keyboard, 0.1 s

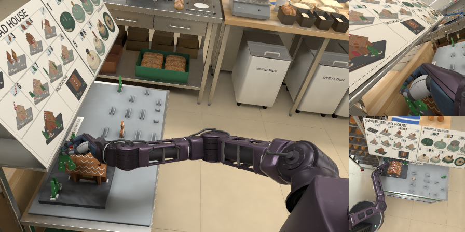R -247 645 586, -91 34 -24, -25 4 97, 0, tips 14 32 104, 14 47 105, 6 38 52, -8 36 47, -18 35 43. Base. Camera 855, 7 63 77, 99 -11 0

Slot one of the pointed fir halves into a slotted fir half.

> a8 f4 s4 e4 j1
